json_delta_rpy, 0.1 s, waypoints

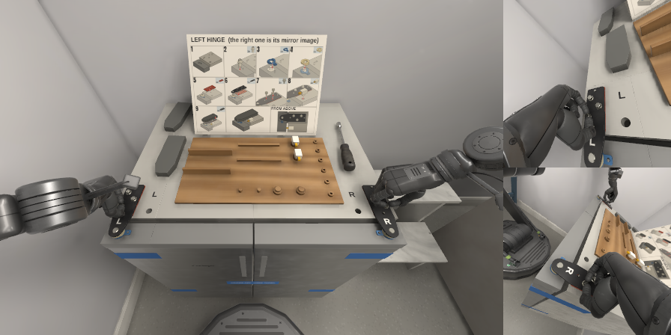R 394 -338 7, -1 4 -100, 6 100 3, 0, tips 17 35 105, 19 56 108, 6 44 68, -10 42 60, -22 40 54. L 392 335 5, 3 2 -100, -90 -44 -4, 1, tips 19 -34 107, 19 -56 108, 6 -44 67, -9 -40 60, -21 -41 54. Base. Head 0 43. Camera 128 0 466, 65 0 -76, 0 -100 0

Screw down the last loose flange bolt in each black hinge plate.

{"right": {"position": {"x": -1.0, "y": -1.3, "z": -0.8}, "rotation": {"roll": 0.2, "pitch": -0.4, "yaw": -15.7}, "thumb": {"thumb_x": 1.7, "thumb_y": 5.0, "thumb_z": -2.0}, "index": {"index_x": 1.1, "index_y": -6.0, "index_z": -3.1}, "middle": {"middle_x": 0.0, "middle_y": 0.5, "middle_z": -1.5}, "ring": {"ring_x": 0.1, "ring_y": 0.7, "ring_z": -1.5}, "little": {"little_x": 0.3, "little_y": 0.0, "little_z": -0.2}}, "left": {"position": {"x": -0.9, "y": 0.9, "z": -0.7}, "rotation": {"roll": 0.0, "pitch": -0.1, "yaw": -15.6}, "thumb": {"thumb_x": -0.7, "thumb_y": -9.1, "thumb_z": -4.9}, "index": {"index_x": 0.5, "index_y": 9.1, "index_z": -5.2}, "middle": {"middle_x": 0.0, "middle_y": 0.0, "middle_z": -1.3}, "ring": {"ring_x": -0.1, "ring_y": 0.0, "ring_z": -1.4}, "little": {"little_x": 1.0, "little_y": 0.1, "little_z": 1.0}}, "base": {"forward": -0.3, "left": 0.1, "turn_left": 0.0}}
